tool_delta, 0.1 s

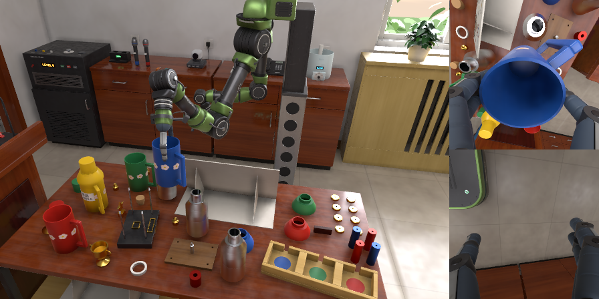R -114 997 1856, -21 98 1, -98 -21 4, 126, tips 0 -75 146, 12 74 147, -12 74 147. L -196 610 1001, 0 100 0, 4 0 -100, 87, tips 0 52 145, 12 -52 147, -12 -52 147. Base. Camera 1746, 1 52 85, 100 -1 0

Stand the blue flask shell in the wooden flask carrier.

R500500500i500500500m500500500 L559539500499501477485t500465495i500532497m500532497 B500500500
